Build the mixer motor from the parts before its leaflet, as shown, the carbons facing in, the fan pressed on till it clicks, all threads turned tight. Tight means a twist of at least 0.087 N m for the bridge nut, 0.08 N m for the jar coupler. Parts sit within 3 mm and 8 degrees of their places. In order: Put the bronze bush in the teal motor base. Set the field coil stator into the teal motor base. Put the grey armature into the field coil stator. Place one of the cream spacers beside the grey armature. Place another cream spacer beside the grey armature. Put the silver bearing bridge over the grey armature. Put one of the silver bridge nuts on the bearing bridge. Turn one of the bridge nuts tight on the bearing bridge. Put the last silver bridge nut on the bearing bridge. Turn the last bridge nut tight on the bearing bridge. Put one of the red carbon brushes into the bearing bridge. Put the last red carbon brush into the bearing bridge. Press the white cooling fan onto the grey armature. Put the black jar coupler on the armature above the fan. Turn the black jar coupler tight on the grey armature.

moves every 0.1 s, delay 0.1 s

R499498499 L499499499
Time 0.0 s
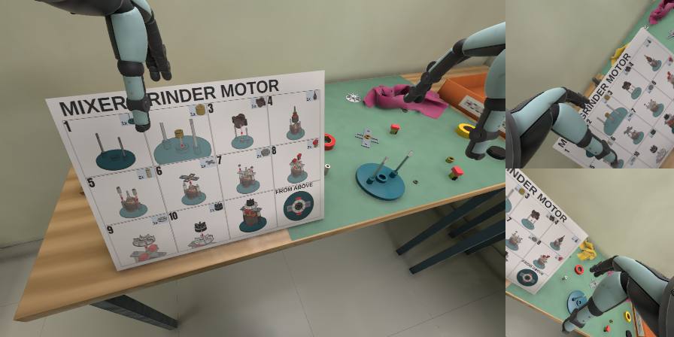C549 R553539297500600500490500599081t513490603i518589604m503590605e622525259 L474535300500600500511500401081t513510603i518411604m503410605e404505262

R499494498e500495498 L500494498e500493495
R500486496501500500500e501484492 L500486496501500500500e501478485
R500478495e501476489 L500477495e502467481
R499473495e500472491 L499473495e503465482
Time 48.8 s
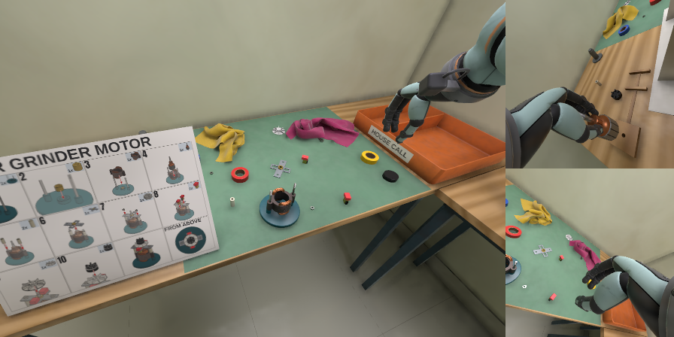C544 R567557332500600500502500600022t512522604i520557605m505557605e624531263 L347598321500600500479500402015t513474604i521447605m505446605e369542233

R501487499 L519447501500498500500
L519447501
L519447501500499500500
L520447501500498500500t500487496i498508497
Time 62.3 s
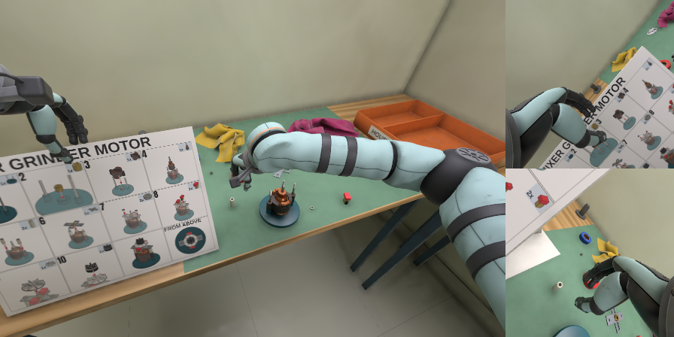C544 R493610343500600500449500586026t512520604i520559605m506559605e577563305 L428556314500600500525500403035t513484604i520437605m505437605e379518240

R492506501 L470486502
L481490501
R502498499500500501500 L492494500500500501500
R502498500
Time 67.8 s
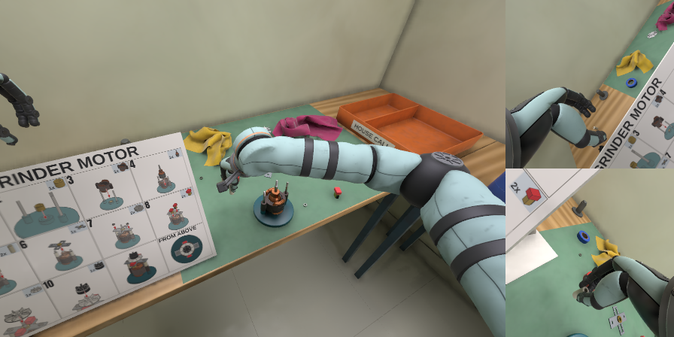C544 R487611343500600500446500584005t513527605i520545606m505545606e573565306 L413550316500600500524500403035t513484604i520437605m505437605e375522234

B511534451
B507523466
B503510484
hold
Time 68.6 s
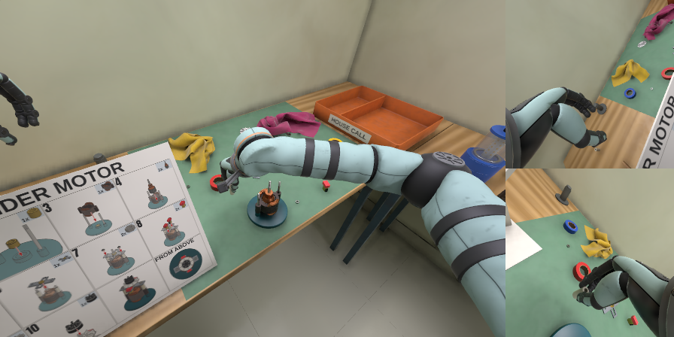C544 R487610343500600500446500584005t513527605i520545606m505545606e573565306 L413550315500600500523500403035t513484604i520437605m505437605e375522233

hold
hold
hold
R508493501
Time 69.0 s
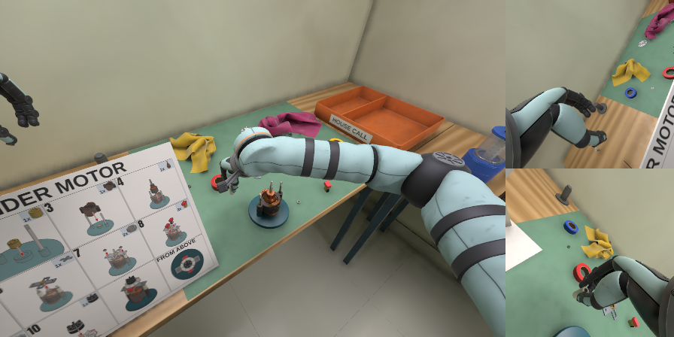C544 R487610343500600500446500584005t513527605i520545606m505545606e573565306 L413550315500600500523500403035t513484604i520437605m505437605e376522233

R515487504
R526482503500499501500
R536479500500498501500
R541476498500497501500
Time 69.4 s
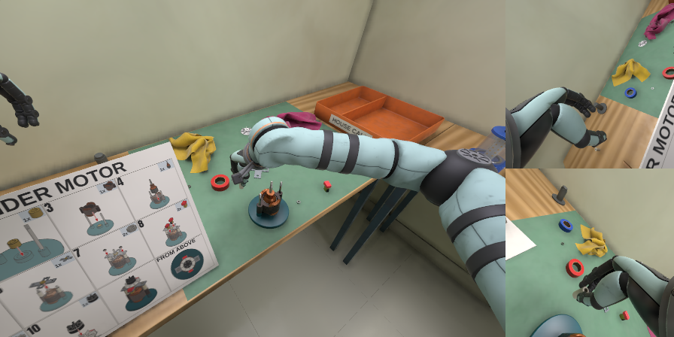C544 R496605344499600500445499584005t513527605i520545606m505545606e580563304 L413550315500600500523500403035t513484604i520437605m505437605e376522233

R543475497500497501500
R541476497500497501500
R537478498500497501500
R529483498
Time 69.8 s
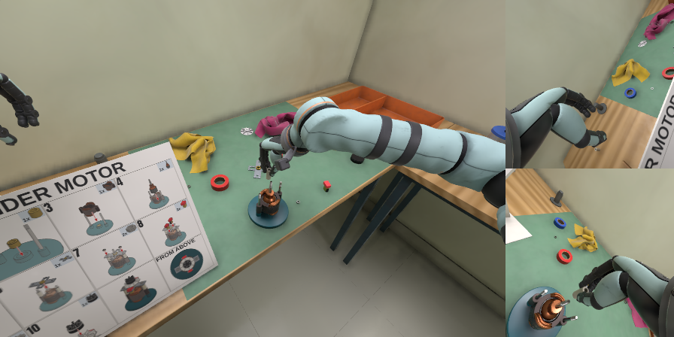C544 R513595343497600501442497581005t513527605i520545606m505545606e596557298 L413550315500600500523500403035t513484604i520437605m505437605e375522233

R520489498499499500500
R509494499
hold
hold
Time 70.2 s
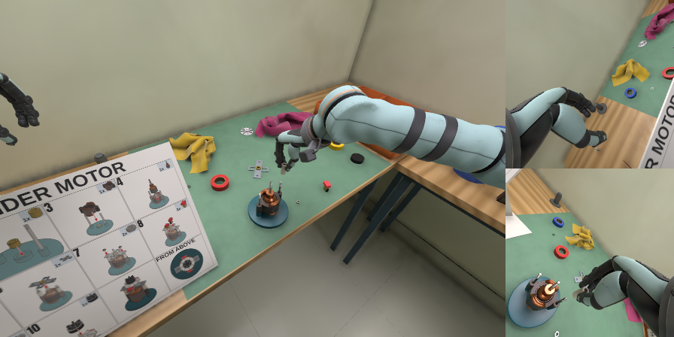C544 R520591343497600500440498580005t513527605i520545606m505545606e603554293 L413550315500600500523500403035t513484604i520437605m505437605e375522233

hold
hold
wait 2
Ri499496499
R500499499
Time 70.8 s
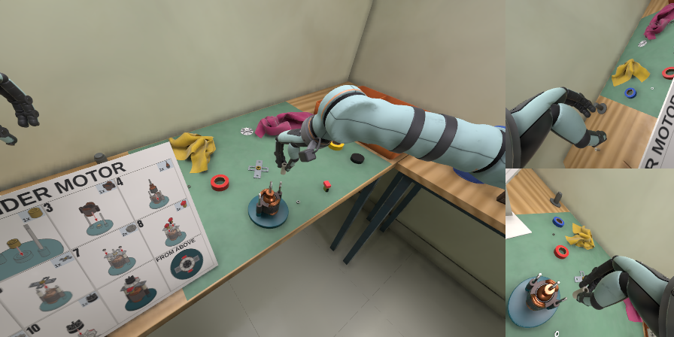C544 R520591343497600500440498580005t513527605i520545606m505545606e603554293 L413550315500600500523500403035t513484604i520437605m505437605e375522233

hold
hold
R500505498500500501500
R500512498500500502500
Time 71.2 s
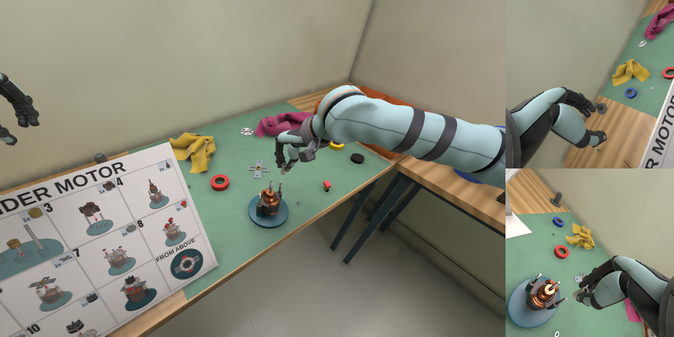C544 R520592343496600500440498580005t513527605i520545606m505545606e603554293 L413550315500600500523500403035t513484604i520437605m505437605e375522233

R500513498500500502500
R500512498
R501506499
hold
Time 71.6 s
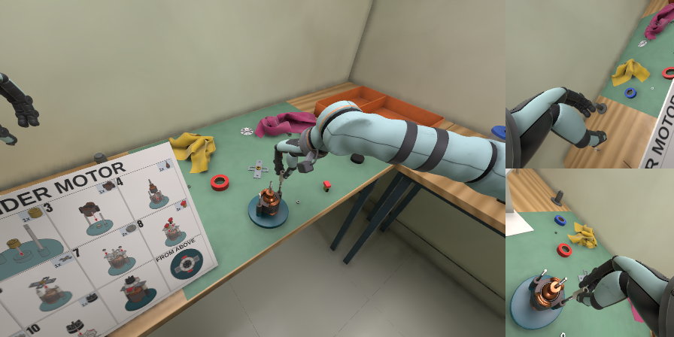C544 R520598343495600500440497580005t513527605i520545606m505545606e604558293 L413550315500600500523500403035t513484604i520437605m505437605e375522233

hold
hold
R500500499
R500502499500500501500
R500502500
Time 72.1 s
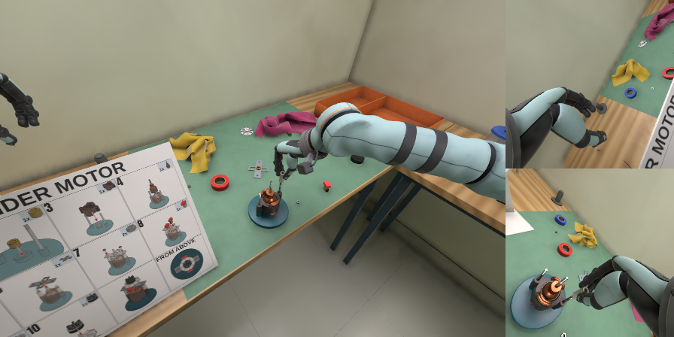C544 R520598343494600500441497580005t513527605i520545606m505545606e604558293 L413550315500600500523500403035t513484604i520437605m505437605e375522233

R501502500
R501503499
R501503498
hold
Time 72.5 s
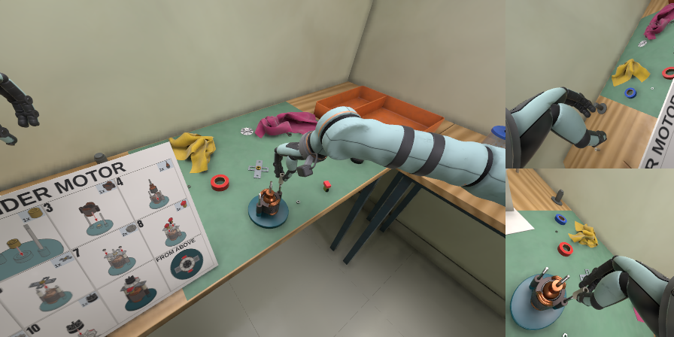C544 R520600343494600500440496580005t513527605i520545606m505545606e604559293 L413550315500600500523500403035t513484604i520437605m505437605e375522233

R500499499
hold
hold
R501506499
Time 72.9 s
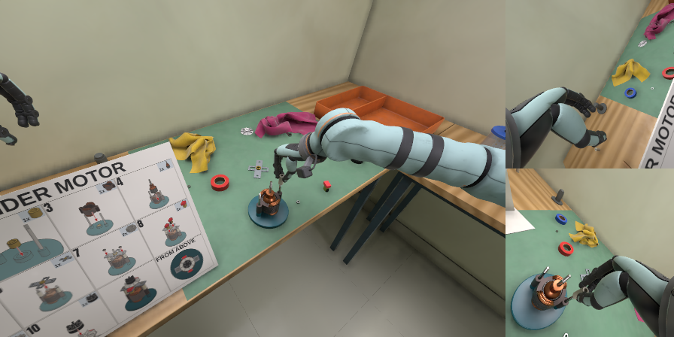C544 R520600343494600500441496580005t513527605i520545606m505545606e604559293 L413550315500600500523500403035t513484604i520437605m505437605e375522233

R501514499
R501516499499500501500
R501516499
R500512499
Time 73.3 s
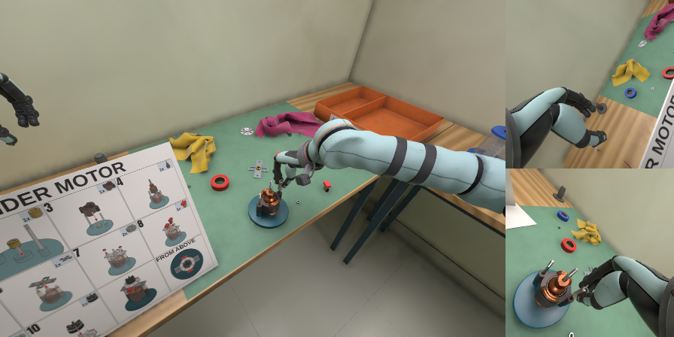C544 R520607343493600499441497580005t513527605i520545606m505545606e604563292 L413550315500600500523500403035t513484604i520437605m505437605e375522233

R500507499
hold
hold
hold
